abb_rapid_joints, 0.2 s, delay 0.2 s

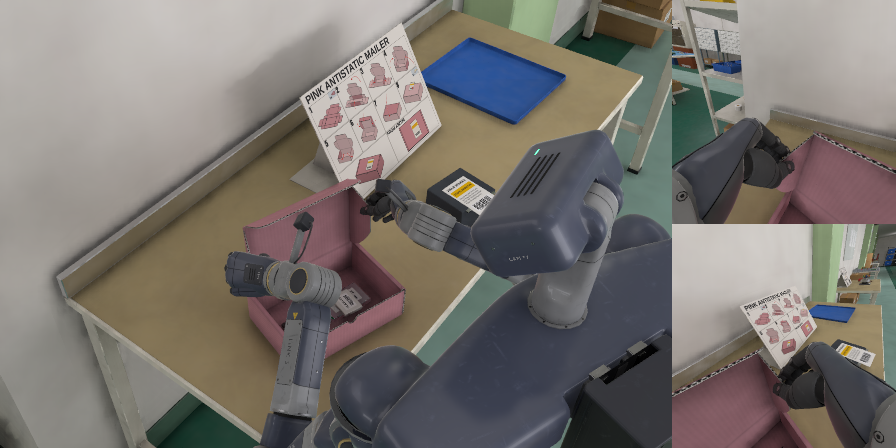R joints 33 41 -67 106 -10 -83 107, 591 -129 210, 62 35 -70, 59 -80 12, 0, tips 18 42 124, 19 57 125, 5 51 124, -12 45 120, -27 50 109. L joints 28 33 -58 107 -15 -82 100, 587 139 211, 63 -33 -70, -57 -81 -13, 0, tips 17 -40 124, 21 -54 127, 3 -49 123, -12 -45 120, -27 -49 110. Torso joints 596. Base. Camera -304 534 1241, 60 -40 -69, -54 -84 1
T_ROB_R: MoveAbsJ [33.0,41.0,-67.5,106.0,-9.7,-82.9,107.4], vmax, fine, tool0;
T_ROB_R: g_MoveTo 0.0;
T_ROB_R: Set_thumb [18.4,42.3,124.2];
T_ROB_R: Set_index [19.4,56.5,125.4];
T_ROB_R: Set_middle [4.6,51.1,124.4];
T_ROB_R: Set_ring [-11.8,45.2,120.1];
T_ROB_R: Set_little [-27.5,50.2,109.5];
T_ROB_L: MoveAbsJ [28.4,33.5,-57.5,107.0,-15.3,-81.9,99.8], vmax, fine, tool0;
T_ROB_L: g_MoveTo 0.0;
T_ROB_L: Set_thumb [16.7,-40.4,123.7];
T_ROB_L: Set_index [20.9,-54.2,126.7];
T_ROB_L: Set_middle [3.5,-49.2,122.7];
T_ROB_L: Set_ring [-11.9,-45.0,120.1];
T_ROB_L: Set_little [-27.2,-49.2,109.6];
Set_torso [595.8];
Set_base [0.0,0.0,0.0];

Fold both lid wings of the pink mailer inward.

T_ROB_R: MoveAbsJ [26.5,42.2,-66.5,103.3,-11.8,-85.9,110.9], vmax, fine, tool0;
T_ROB_R: Set_thumb [17.8,76.3,105.2];
T_ROB_R: Set_index [19.7,34.9,115.6];
T_ROB_R: Set_middle [4.8,42.5,119.6];
T_ROB_R: Set_ring [-11.7,44.5,119.9];
T_ROB_R: Set_little [-27.4,50.1,109.5];
T_ROB_L: MoveAbsJ [22.5,35.2,-57.4,104.6,-17.8,-84.8,104.1], vmax, fine, tool0;
T_ROB_L: Set_thumb [19.6,-74.0,105.5];
T_ROB_L: Set_index [18.5,-27.9,113.9];
T_ROB_L: Set_middle [4.4,-43.9,120.4];
T_ROB_L: Set_ring [-11.9,-43.0,119.1];
T_ROB_L: Set_little [-27.3,-49.2,109.6];
Set_base [0.0,0.1,0.0];
